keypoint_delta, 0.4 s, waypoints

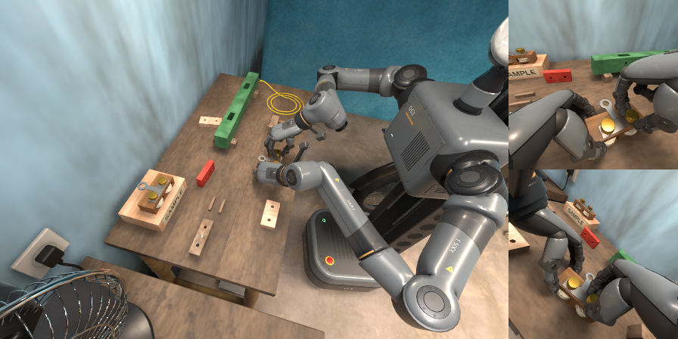R 126 618 574, 0 100 -1, -100 0 3, 17, tips 17 31 123, 25 62 125, 6 67 126, -13 41 63. L 102 646 508, 24 82 53, 97 -14 -22, 43, tips 17 -17 124, 26 -76 125, 6 -77 125, -14 -43 56. Base. Camera 674, 5 78 62, 100 -6 0

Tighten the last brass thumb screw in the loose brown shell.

R501501502498500535507501469t500495500i500505500m500503499r500500500 L500500500485502503514498497t503473493i500513497m499514496r500500500
